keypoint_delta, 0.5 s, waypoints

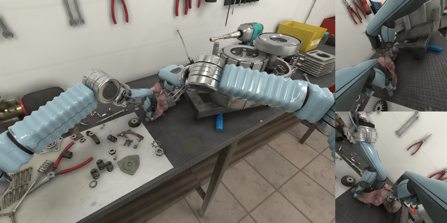R 2 355 500, 8 98 17, -53 -11 84, 0, tips 17 83 125, 18 94 128, 6 70 80, -10 65 58, -22 62 51. L -57 426 459, 15 96 -21, -39 -14 -91, 0, tips 18 -82 126, 18 -97 128, 6 -71 123, -12 -153 122, -21 -61 52. Head -19 41. Camera 1356, 0 66 75, 100 0 0

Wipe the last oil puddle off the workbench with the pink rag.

R500500500t501518492i505476490m501499497r500500500l501500500 L500500500t502480491i504524491m500509493r500500500l500500500
